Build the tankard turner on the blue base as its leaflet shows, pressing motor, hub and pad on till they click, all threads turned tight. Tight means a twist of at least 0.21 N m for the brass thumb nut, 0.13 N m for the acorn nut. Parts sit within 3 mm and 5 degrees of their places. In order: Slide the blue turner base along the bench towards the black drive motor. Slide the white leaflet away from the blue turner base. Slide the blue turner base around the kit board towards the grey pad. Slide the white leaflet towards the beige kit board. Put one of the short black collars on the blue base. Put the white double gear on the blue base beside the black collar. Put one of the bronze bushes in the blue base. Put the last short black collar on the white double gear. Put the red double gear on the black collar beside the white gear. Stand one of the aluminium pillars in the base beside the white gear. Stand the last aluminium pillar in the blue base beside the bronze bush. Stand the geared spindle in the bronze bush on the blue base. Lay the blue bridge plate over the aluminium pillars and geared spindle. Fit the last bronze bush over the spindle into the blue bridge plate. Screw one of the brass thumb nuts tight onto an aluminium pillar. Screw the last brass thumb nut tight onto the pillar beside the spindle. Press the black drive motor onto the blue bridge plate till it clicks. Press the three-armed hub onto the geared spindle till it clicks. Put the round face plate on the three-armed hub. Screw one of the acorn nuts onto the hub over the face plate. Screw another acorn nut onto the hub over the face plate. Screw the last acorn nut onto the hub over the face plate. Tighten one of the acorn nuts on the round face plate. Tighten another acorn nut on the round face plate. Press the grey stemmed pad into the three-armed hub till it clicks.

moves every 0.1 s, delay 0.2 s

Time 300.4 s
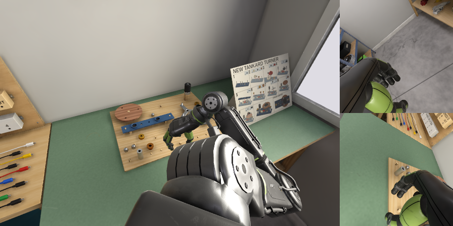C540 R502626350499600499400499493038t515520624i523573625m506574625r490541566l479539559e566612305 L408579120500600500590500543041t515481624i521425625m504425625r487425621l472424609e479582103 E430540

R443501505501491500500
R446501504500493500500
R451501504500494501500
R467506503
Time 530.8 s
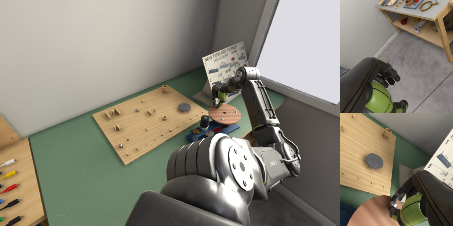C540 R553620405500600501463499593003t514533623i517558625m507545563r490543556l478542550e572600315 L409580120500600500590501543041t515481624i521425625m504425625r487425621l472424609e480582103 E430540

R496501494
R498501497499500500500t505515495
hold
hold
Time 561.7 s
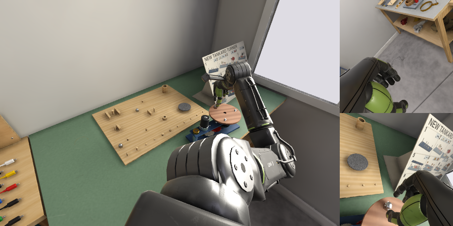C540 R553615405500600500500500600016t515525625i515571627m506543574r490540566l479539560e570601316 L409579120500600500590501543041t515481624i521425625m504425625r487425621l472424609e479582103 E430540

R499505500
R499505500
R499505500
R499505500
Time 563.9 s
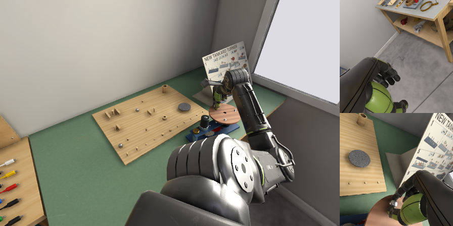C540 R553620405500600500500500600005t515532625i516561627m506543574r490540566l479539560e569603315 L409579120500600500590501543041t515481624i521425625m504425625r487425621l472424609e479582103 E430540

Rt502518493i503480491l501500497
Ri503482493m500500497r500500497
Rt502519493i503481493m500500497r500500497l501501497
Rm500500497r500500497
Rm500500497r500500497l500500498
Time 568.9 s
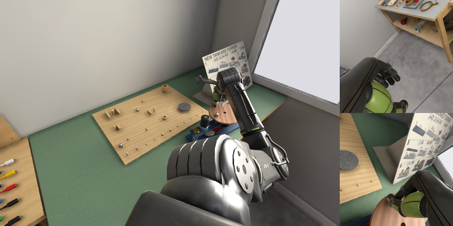C540 R553620405500600500525500597000t528553619i518546623m506544574r490540565l479539559e567605316 L409579120500600500590500543041t515481624i521425625m504425625r487425621l472424609e479582103 E430540

Rt488489504i498506502
Rt489491502i498501500m500500499r500501499l500501499
Ri498500500m501500497r500501498l500501498
Rt490491502r500500497
Ri497502501m500500497r500500497l500500497
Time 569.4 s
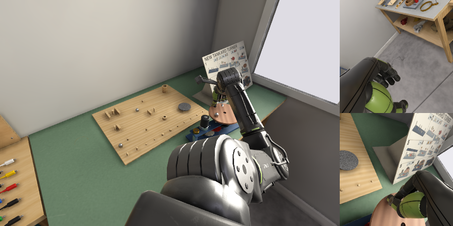C540 R553620405500600500525500597000t528551619i517546624m506544574r490540565l479539559e567605316 L409579120500600500590501543041t515481624i521425625m504425625r487425621l472424609e479582103 E430540

Rt490492502m500500497l500500498
Rt491491502i497504501
Rt492486503i495510503m500499500r500500501l501500501
Rt494478504i494520504m500500504r500500502l500500502
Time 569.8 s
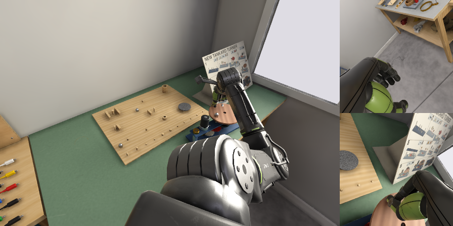C540 R553620405500600500525500597000t528549619i518546624m506544570r490540562l478540556e567605316 L409579120500600500590501543041t515481624i521425625m504425625r487425621l472424609e479582103 E430540

Rt494475504i493527504m500500505r500499503l500500504
Rt494484501i495516501r500500502l500500502
Rt495493500i497509499r500500502l500500502
Rt496499501i498504498
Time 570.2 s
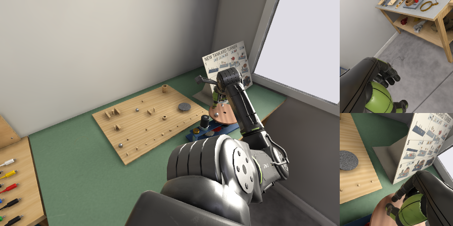C540 R553620405500600500525500597012t522528622i514566628m506544573r490540564l478539559e567605316 L409579120500600500590500543041t515481624i521425625m504425625r487425621l472424609e479582103 E430540

Rt497500501i498502497r500500501
Rt498501501l501500500
Ri498499501
Rt499501501
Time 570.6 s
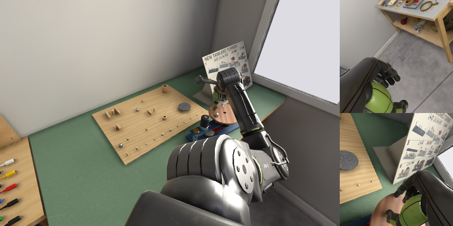C540 R553620405500600500525500597018t517524623i514571626m506544574r490540566l478539560e567605316 L409579120500600500590501543041t515481624i521425625m504425625r487425621l472424609e479582103 E430540

hold
R499498500i498498500
R499492500i498497499
R499486500i498498499
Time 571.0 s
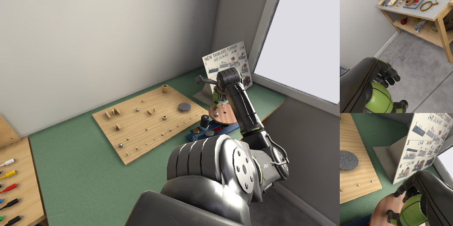C540 R553620405500600500525500597017t516525624i514571628m506544574r490540566l479539560e567605316 L409579120500600500590500543041t515481624i521425625m504425625r487425621l472424609e479582103 E430540

R499484500t499500500i497500500
R499486500
hold
Ri498499500
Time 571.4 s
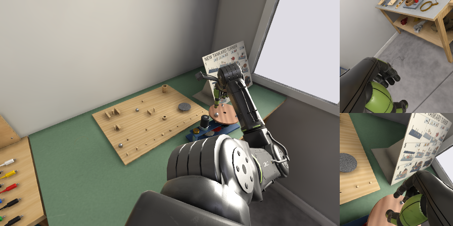C540 R553615405500600500525500597017t516525624i514570627m506544574r490540566l479539560e567603319 L409579120500600500590501543041t515481624i521425625m504425625r487425621l472424609e479582103 E430540

hold
R499499500
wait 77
R489501503t500496501i498504500
R478503506500499500500
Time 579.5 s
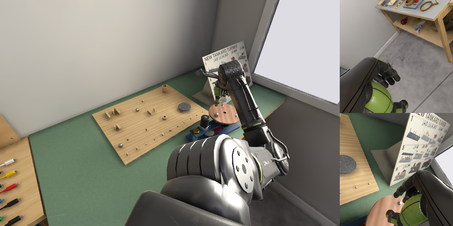C540 R553613404500600500525500597017t515525624i514570628m506544574r490540566l479539560e567602319 L409579120500600500590501543041t515481624i521425625m504425625r487425621l472424609e479582103 E430540

R464506509500498500500t500497500
R454508511500498500500
R447510512500498500500
R445510513500498500500e484495522
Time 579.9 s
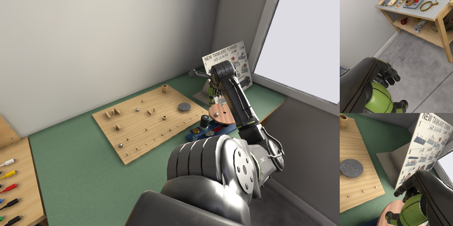C540 R542616407500600500523500597022t515522625i513574628m506544574r490540566l479539560e563603324 L408579120500600500590501543041t515481624i521425625m504425625r487425621l472424609e479582103 E430540

R444510513500498500500e483493524
R445510513500498500500e480493524
R444510513500498501500e477492525
R444510513500497501500
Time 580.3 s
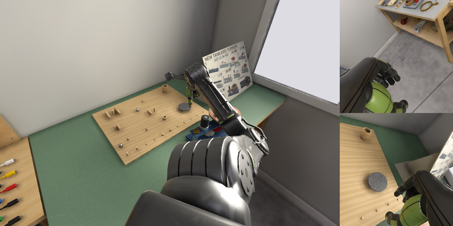C541 R518620413501600499520501598022t515522624i513574628m506544574r490540566l479539560e555600334 L409579120500600500590501543041t515481624i521425625m504425625r487425621l472424609e479582103 E430540

R445510513
R444510514501498500500
R443510514501497501500
R445510513500497501500
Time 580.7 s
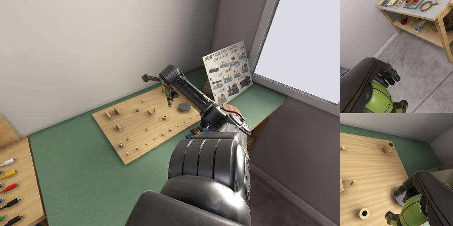C541 R494625418501600499517501599022t515522624i513574628m506544574r490540566l479539560e543595346 L409579120500600500590501543041t515481624i521425625m504425625r487425621l472424609e479582103 E430540

R447510513500498501500
R448510513501498501500
R449510512500498501500
R452509510500498501500
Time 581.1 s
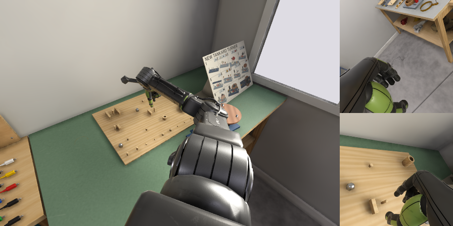C541 R471630424501600500514500599022t515522624i513574628m506544574r490540566l479539560e525591353 L409579120500600500590500543041t515481624i521425625m504425625r487425621l472424609e480582103 E430540

R466511506
R484514502
R495510500501499501500
hold
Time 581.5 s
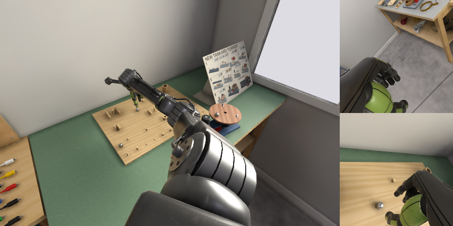C541 R455634428501600499512501599022t515522624i513574628m506544574r490540566l479539560e509593352 L409579120500600500590500543041t515481624i521425625m504425625r487425621l472424609e480582103 E430540

R500500499
hold
hold
hold
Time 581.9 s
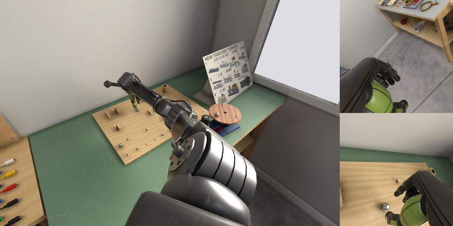C541 R454636428500600500511500599022t515522624i513574628m506544574r490540566l479539560e509594352 L409579120500600500590500543041t515481624i521425625m504425625r487425621l472424609e480582103 E430540

R501499499
hold
hold
R501499500
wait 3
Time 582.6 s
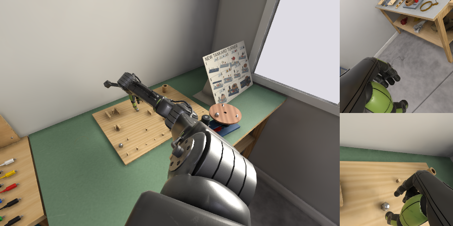C541 R454636428500600500511500599022t515522624i513574628m506544574r490540566l479539560e509594352 L409579120500600500590500543041t515481624i521425625m504425625r487425621l472424609e480582103 E430540

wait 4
Rt500504500i498496499
R500501499
R500503499
R500505499
R500505500
R499505500
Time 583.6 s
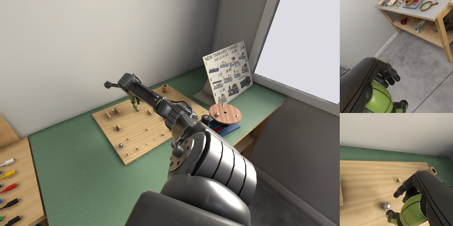C541 R454638428500600500511500599016t515525624i514570628m506544574r490540566l479539560e509595352 L409579120500600500590500543041t515481624i521425625m504425625r487425621l472424609e480582103 E430540

R499505500
R500505499
R500504499
R500504500
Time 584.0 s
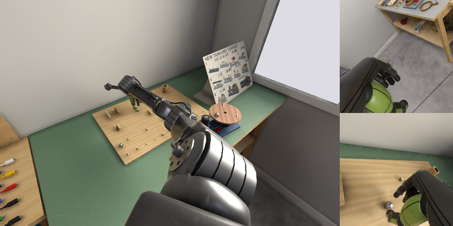C541 R454640428500600500511500599016t515526624i514570628m506544574r490540566l479539560e508595351 L409579120500600500590500543041t515481624i521425625m504425625r487425621l472424609e480582103 E430540

R500505500500500499500
R500505500
R500505500
R500505499
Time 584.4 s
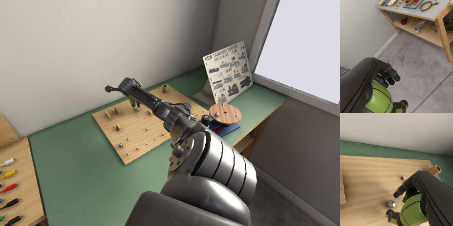C541 R453643428501600500511500599016t515526624i514570628m506544574r490540566l479539560e507596351 L409579120500600500590500543041t515481624i521425625m504425625r487425621l472424609e480582103 E430540

R500505499
R500499500
R500499499
Ri498499499
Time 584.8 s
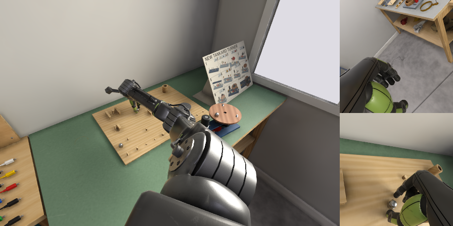C540 R453644428501600500511500599016t515526624i514570628m506544574r490540566l479539560e507596351 L409579120500600500590500543041t515481624i521425625m504425625r487425621l472424609e480582103 E430540

Ri498500500
Ri498500499
Ri498500499
hold
Ri498500500
Rt500499500i498502501
Rt500496500i498505501
